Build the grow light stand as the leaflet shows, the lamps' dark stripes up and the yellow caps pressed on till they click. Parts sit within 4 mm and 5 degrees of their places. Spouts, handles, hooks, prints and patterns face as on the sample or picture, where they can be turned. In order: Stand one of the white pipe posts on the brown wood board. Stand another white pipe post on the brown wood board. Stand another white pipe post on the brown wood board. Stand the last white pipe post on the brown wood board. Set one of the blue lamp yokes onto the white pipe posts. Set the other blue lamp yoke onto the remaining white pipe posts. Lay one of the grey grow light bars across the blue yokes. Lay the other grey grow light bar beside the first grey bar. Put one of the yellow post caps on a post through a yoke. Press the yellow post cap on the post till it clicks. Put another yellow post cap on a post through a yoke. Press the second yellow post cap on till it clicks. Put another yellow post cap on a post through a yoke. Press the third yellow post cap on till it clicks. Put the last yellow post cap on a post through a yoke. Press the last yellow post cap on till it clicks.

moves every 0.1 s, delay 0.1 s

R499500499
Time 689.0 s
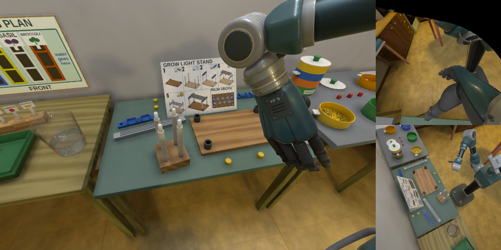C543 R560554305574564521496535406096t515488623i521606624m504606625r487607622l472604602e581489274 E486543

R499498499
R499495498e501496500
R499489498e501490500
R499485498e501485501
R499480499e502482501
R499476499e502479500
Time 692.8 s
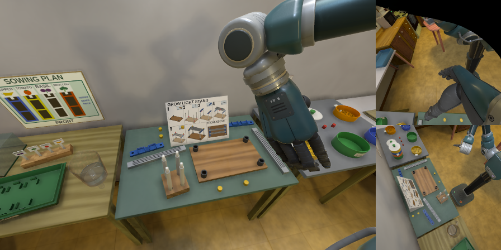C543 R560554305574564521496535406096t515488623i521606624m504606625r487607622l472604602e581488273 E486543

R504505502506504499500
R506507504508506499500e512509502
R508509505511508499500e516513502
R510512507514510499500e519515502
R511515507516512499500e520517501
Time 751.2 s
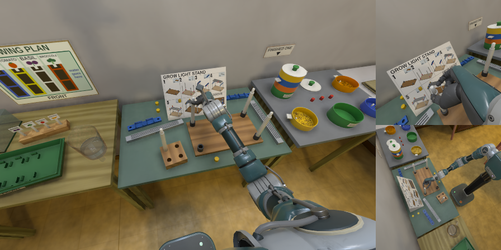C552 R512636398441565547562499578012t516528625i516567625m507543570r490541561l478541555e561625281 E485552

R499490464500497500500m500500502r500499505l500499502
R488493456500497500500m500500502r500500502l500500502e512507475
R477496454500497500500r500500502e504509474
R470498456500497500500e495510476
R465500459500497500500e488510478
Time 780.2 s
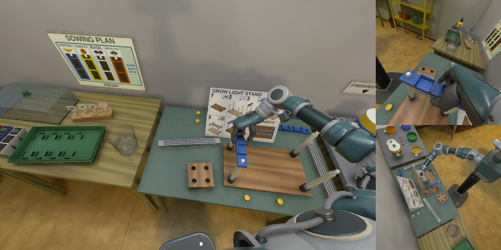C552 R554639340496594465401500510022t516521624i515573626m506545564r490543556l478541551e608580282 E485552

Ri500503500
hold
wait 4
R499499499
hold
hold
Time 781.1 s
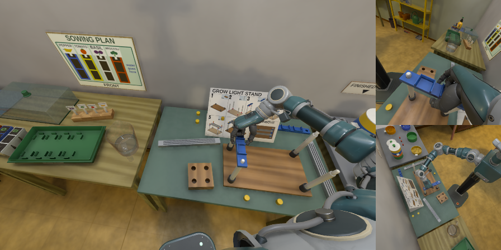C552 R554639340497594465401500510027t516518624i515575626m506545564r490543556l478541551e608580282 E485552

R499497498
R499492498
R499486499i500501500r500500501
R499480499m500499505r500498504l500499504
R499477499t499498500i500502500m500498507r500499503l500499503
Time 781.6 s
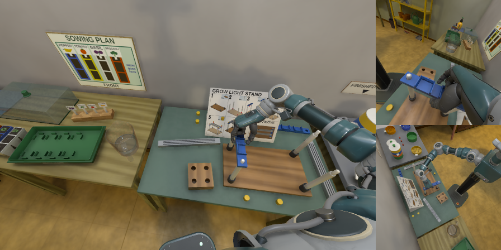C552 R554635340497594465401500510027t516518624i515576626m506545564r490543557l478541551e609578282 E485552

R501476500500501500500t499493500i500506500m500499507r500498507l501498506
R504476502499503500500m500500506r500499505
R513472506499508500500t500495500r500499505l500500503
R522468510500514500500l500500502
R528464512500517500500r500500502
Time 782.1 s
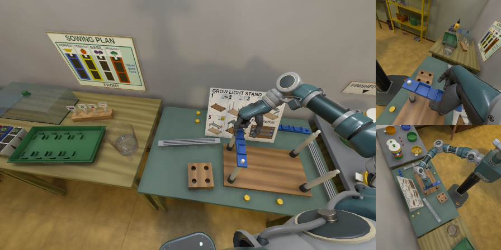C552 R558622341494593465402500518036t515512624i515582626m506543573r490540565l478539558e612571280 E485552

R529463513499518500500
R528464513499518500500
R528466513499519500500l500500501
R528469512500519500500
R528472512500518500500m500500501
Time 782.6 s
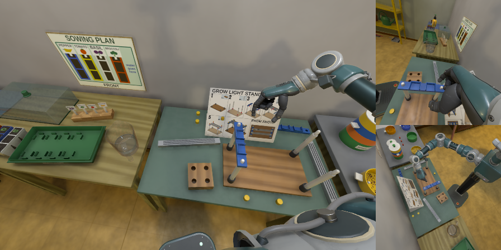C552 R572604349482593467413500549037t515511624i515582626m506543574r490540566l478539559e616558274 E485552

R526478512500518500500
R525483513499518501500
R525489513500519501500
R523496513500518500500
R519504510500517500500
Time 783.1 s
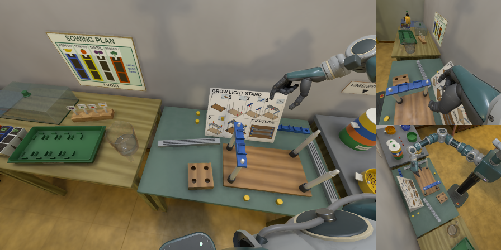C552 R586595356471592475433499575037t515511624i515582626m506543575r490540566l478539560e618550270 E485552

R514511508500516500500
R507513504500513500500
R501511500500509500500
R498506498
hold
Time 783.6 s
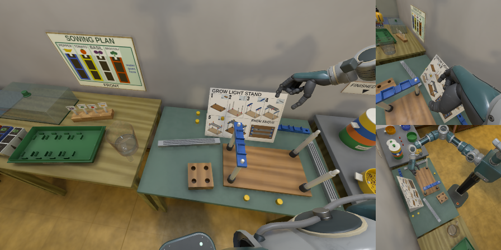C552 R591600360466592481452500587037t515511624i515582626m506543575r490540566l478539560e618545268 E485552

R499500499
hold
hold
B498498501
B495495504
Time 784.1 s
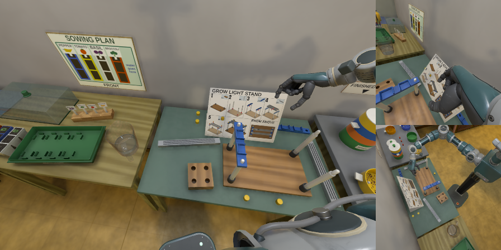C552 R591600360466592481452500587037t515511624i515582626m506543575r490540566l478539560e618545268 E485552

B491491507
B488487509
B484484511
B481480514
B477477518
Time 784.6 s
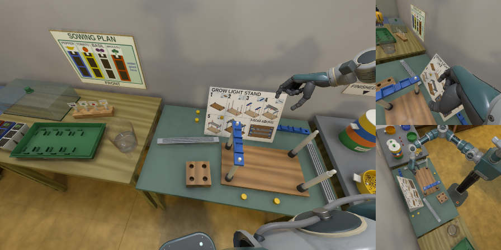C552 R591600360466592481452500587037t515511624i515582626m506543575r490540566l478539560e620545268 E485552

B474473520
B472470522
B469467524
B467464526
B464462528
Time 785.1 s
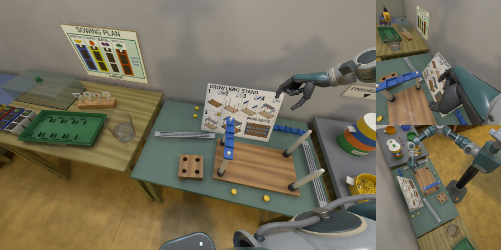C552 R591600360466592481451500587037t515511624i515582626m506543575r490540566l478539560e620545268 E485552

B462459529
B460457531
B458455533
B457454534
B456452535
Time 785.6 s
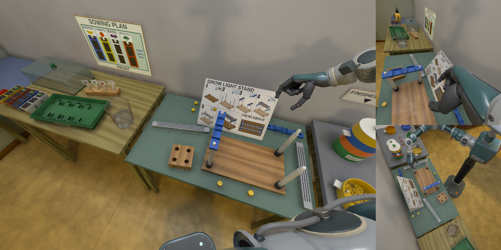C552 R591600360466592481451500587037t515511624i515582626m506543575r490540566l478539560e621545268 E485552

B455451535
B454450536
B453450536
B453449536
B453449536
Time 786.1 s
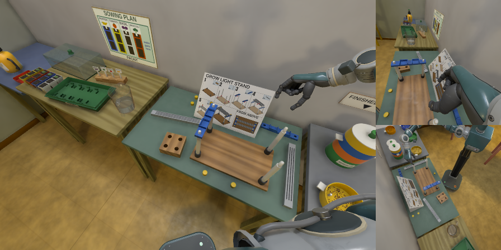C552 R591600360466592481451500587037t515511624i515582626m506543575r490540566l478539560e621545268 E485552

B454450536
B455451536
B456452535
B457453534
B458454533
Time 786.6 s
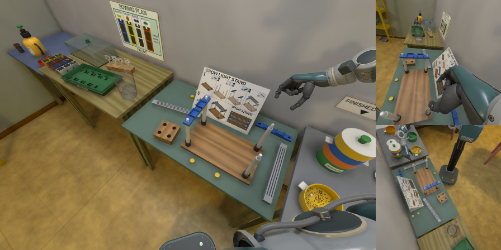C552 R591600360466592481451500587037t515511624i515582626m506543575r490540566l478539560e620545268 E485552

B459456532
B461458530
B463461528
B466464527
B468467525
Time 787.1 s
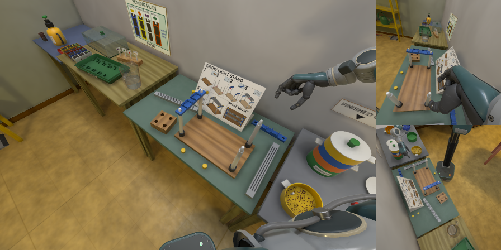C552 R590600360466592481451500587037t515511624i515582626m506543575r490540566l478539560e620545268 E485552

R498499499 B471469523
B474472520
B477476518
B480479515
B483483513
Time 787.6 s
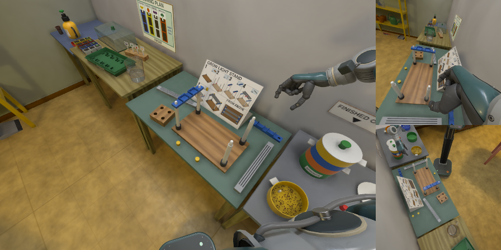C552 R590600360466592481451500587037t515511624i515582626m506543575r490540566l478539560e619545268 E485552

B487486510
B490490507
B494494504
hold
hold
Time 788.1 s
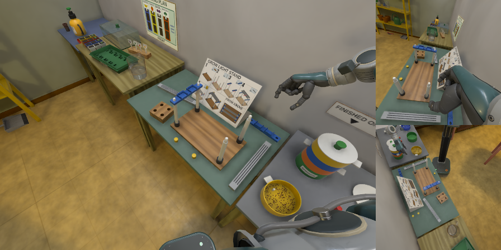C552 R590600360466592481451500587037t515511624i515582626m506543575r490540566l478539560e618545268 E485552

hold
hold
hold
hold
hold
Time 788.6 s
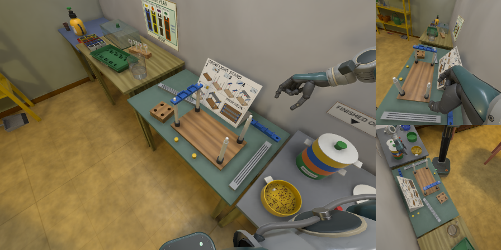C552 R591600360466592481451500587037t515511624i515582626m506543575r490540566l478539560e618545268 E485552

hold
hold
R499501498
R499508498e500512501
R499517498e500521501
R499524499e500527502
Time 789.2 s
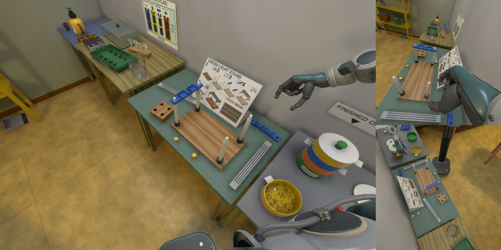C552 R591601360466592481451500587037t515511624i515582626m506543575r490540566l478539560e618545268 E485552

R499524499e500524502
R499519499e499520501
R499517498e500521501
R499513498e500521500
R499507498e500515500
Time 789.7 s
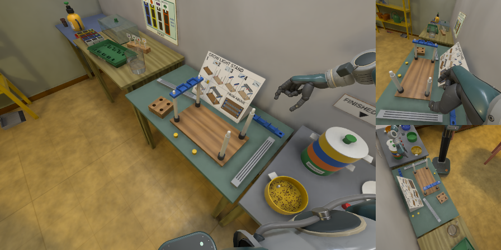C552 R591602360466592481452500587037t515511624i515582626m506543575r490540566l478539560e618546268 E485552

hold
hold
hold
hold
R502506502500504500500
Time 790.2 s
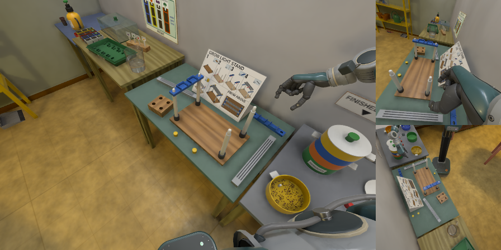C552 R591601360466592481451500587037t515511624i515582626m506543575r490540566l478539560e618545268 E485552

R505512506500508500500
R508520509500512500500
R510524512500516499500
R511527513500519499500
R511527513501520499500
